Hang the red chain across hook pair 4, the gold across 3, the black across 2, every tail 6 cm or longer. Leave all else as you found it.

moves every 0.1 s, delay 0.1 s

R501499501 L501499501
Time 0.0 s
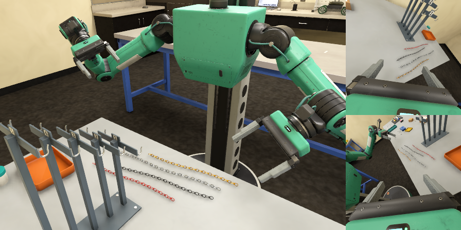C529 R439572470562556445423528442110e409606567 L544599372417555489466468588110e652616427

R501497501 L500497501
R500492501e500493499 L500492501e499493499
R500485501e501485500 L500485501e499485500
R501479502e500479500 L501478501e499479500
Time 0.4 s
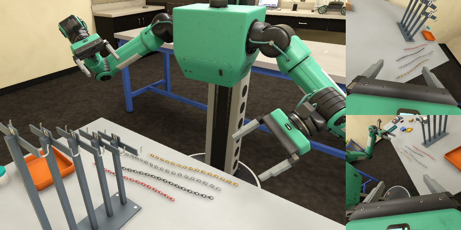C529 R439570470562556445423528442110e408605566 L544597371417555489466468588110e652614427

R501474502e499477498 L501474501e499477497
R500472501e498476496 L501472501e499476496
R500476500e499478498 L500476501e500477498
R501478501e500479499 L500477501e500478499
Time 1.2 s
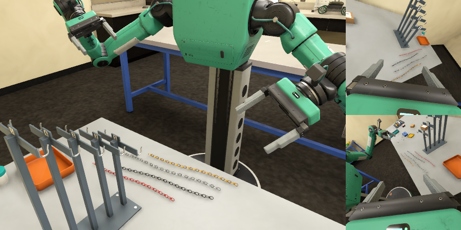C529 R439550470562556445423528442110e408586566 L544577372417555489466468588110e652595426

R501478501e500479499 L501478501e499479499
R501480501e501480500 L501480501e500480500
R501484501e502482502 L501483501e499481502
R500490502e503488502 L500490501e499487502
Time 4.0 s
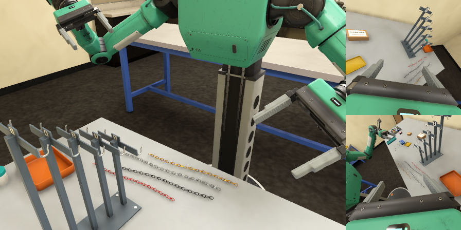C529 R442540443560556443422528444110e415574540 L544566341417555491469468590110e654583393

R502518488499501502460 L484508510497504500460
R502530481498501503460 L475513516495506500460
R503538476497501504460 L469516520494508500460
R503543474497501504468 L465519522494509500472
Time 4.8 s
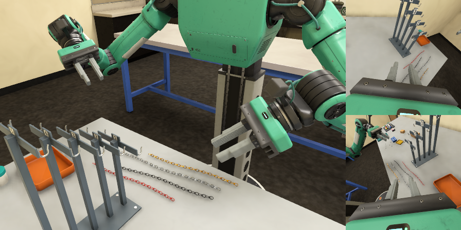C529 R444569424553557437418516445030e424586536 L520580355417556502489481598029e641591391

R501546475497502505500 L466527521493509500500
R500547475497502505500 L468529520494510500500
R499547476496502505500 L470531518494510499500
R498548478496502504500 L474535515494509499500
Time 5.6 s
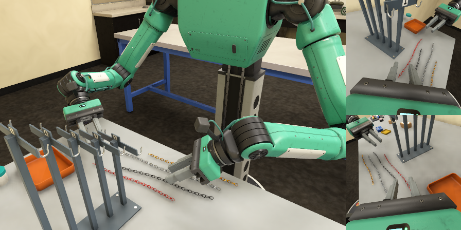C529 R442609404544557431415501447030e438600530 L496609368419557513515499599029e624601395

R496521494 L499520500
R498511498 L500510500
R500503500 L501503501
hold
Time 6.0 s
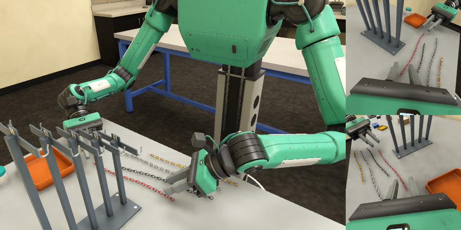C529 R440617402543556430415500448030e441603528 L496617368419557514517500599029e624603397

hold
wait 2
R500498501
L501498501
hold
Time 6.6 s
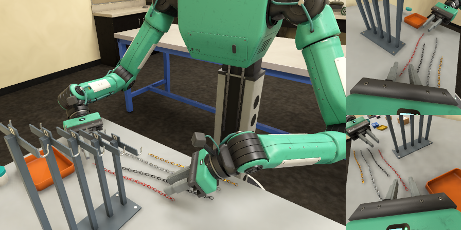C529 R440617402543557430415500448030e441603528 L496617368419557514516500599029e624603397

hold
hold
R501506500500501500500 L500507501
R502513499500502500500 L500515502
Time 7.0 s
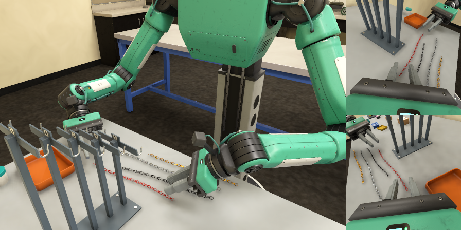C529 R440616402543557430415500448030e441603528 L496616368419557514516500599029e624603397

R502516499 L499518502
R501515500500501501500 L500517502e497506508
R501512500 L501514501
R501508501500501500500 L501509501
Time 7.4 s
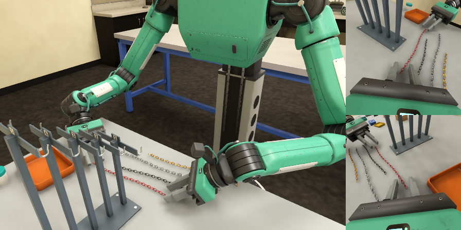C529 R441624401541557429414500450030e443604529 L495625369419557514517500599029e624605399

L500504500
L500501501
hold
hold
R501499501500500500470 L500499501500500500470
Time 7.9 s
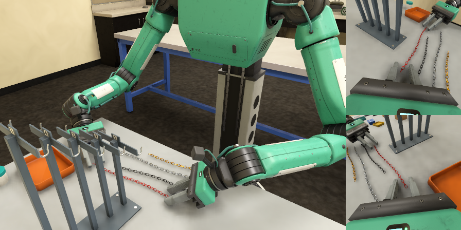C529 R441625401541557428413500450030e444605529 L495626369419557514516500599029e623605400

hold
hold
R500498500 L500498500
hold
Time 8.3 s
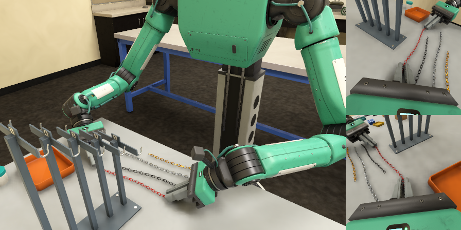C529 R441625401541557428413500450007e444605529 L495626369419557514517500599007e623605400

hold
R501499501
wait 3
R502490500 L502490500
R504479499 L502480499
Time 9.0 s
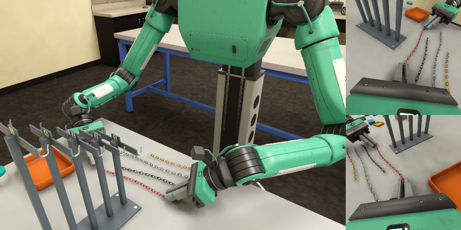C529 R441625401541557428413500450007e444605529 L495626369419557514516500599007e623605400

R506468498500499500500e494496493 L502468497500501501500
R508460498e493495491 L503459496500502501500
R510453498499499500500 L504451494500502501500
R510449500 L504447492500502501500
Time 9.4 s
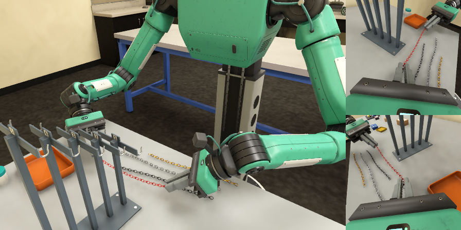C529 R443612400542557429414500450007e441603527 L496614367419557515518500598007e624602396

R510447500499499499500 L504445492500502501500
R509446499499499499500 L503445491500502501500e490485476
R507447495499499499500 L502446488500502501500e486484476
R503448490499499499500 L499447485501503501500e482482474
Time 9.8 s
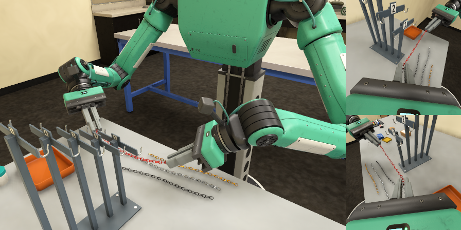C529 R447590400542556428414500449007e435599523 L497591363419556517520500598007e622595386

R497449482499499499500 L495449480
R492452476499499499500e487480459 L490452476500502501500
R486457471e490478456 L486456472500502502500
R482461467498499500500 L482461468500502502500
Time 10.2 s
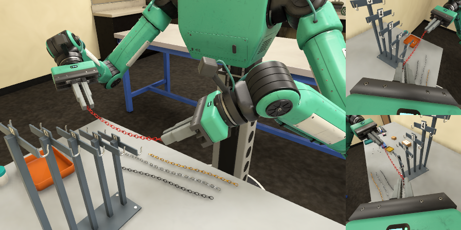C529 R446569392544554429415501448007e429591509 L495569354419555520523500597007e613587375

R479465464 L479465464500502501500
R478469463 L477468463500502501500
R478472464499500499500 L478472464500502501500
R479476467 L479475466e464475486
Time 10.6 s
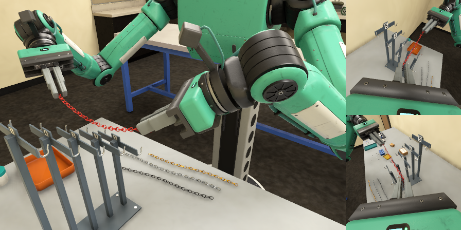C529 R437554377545553428415500447007e425579491 L486554339419553523527499596007e598576365

R481481471499500500500 L481480471499501501500e467478490
R483485475 L484485476
R486491481499500500500 L487491481500500501500
R490496486 L490495486500500501500
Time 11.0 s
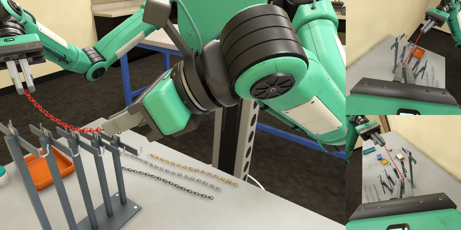C529 R428546363546552428416501446007e424568478 L477546326419552525530500596007e585566360

R494499493 L494499493
L499499498
L501499501
hold
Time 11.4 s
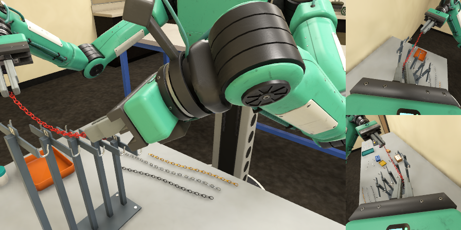C529 R425545359546552428416500446007e424565474 L474545321418552525530500595007e582563359

hold
hold
hold
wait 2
R501505502 L500504502
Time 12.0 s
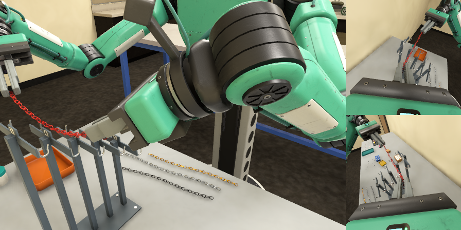C529 R425545359546552428416500446007e424565475 L474545321418552525530500596007e582563359

R501511502e505507499 L500510502
R500515502 L500515502
R500516502 L500517501
R500517502 L500518501
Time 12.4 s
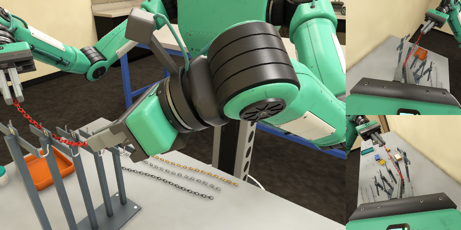C529 R425550359546552428416500446007e425568475 L474550322418552525530500596007e583565360

R501517502 L500518502
R501517501 L500518502
R502519500 L500520502
R505523498 L497523504
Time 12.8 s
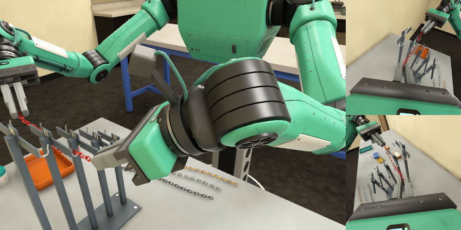C529 R425558359546552428416500446007e427572477 L474559322418552525530500596007e584569362

R508526496 L493526506e493513508
R512526493 L488526510
R515522490 L485523513
R515516490 L486517512
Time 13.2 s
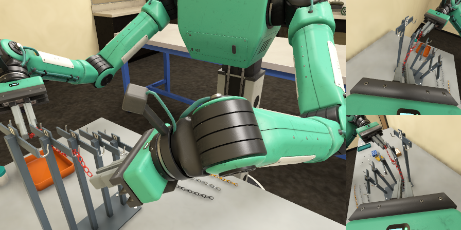C529 R429569356547552428416500446007e430577478 L470570325418552525530500596007e583574365

R513510492 L489510510
R507504497 L494504506
R503500500e505501496
hold
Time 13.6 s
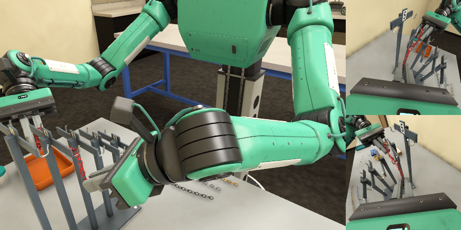C529 R433574353546552428416500446007e432579476 L466574328418552525530500596007e581577367

hold
hold
hold
R500499501500500501523 L500499502500501500523
hold
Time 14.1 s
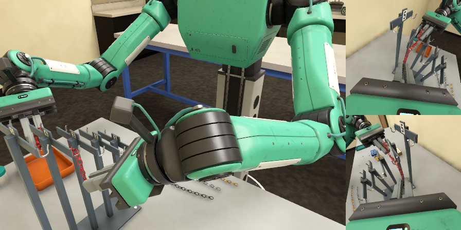C529 R433573353546552428416500446007e433579476 L466574328418552525530500595011e581577367

hold
L501498501
hold
hold
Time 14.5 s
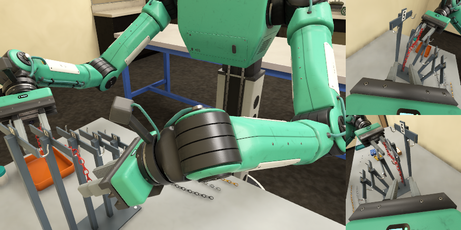C529 R433573353546552428416500446030e433579476 L466574328418552526530500595030e581576367

hold
hold
hold
L501499502
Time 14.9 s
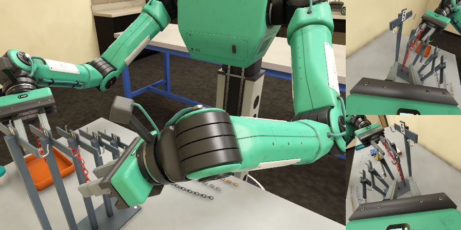C529 R433573353546552428416500446030e433579476 L466574328418552526530500595030e581576367

hold
hold
hold
R495499508 L509499498
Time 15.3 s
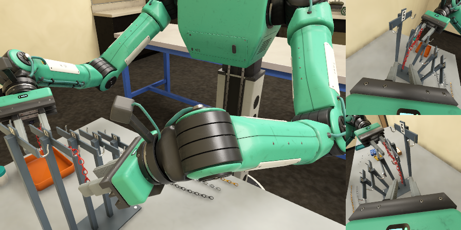C529 R433573353546552428416500446030e433579476 L466574328418552526530500595030e581576367

R490499517 L519500495
R487500527 L531501495
R490502534 L538502500
R506506537 L542506513500499500500e536516509
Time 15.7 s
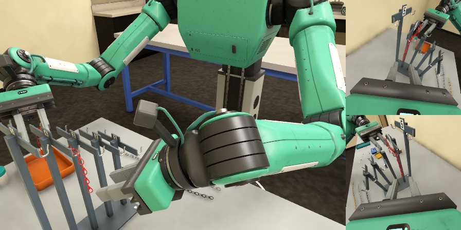C529 R429574361546552428416500446030e431580481 L476575326418552526530500595030e587577367

R524511537 L541510528500498499500e541521515
R534514536501500500500e509525531 L540512536499498498500e545520518
R536514535e510523530 L539512538499498498500e545516519
R536514534501499501500e509520530 L538514538500498498500
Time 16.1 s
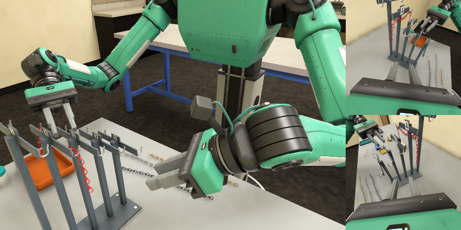C529 R439579377545553428416500446030e431589496 L493579337419554523527501596030e606585372

R536515534502499501500e509517530 L538514538500498498500
R537515533e510516529 L538514538500498498500
R538514533501500501500e512515529 L538514538500498498500
R539514532501499501500e513514528 L537515538500499498500
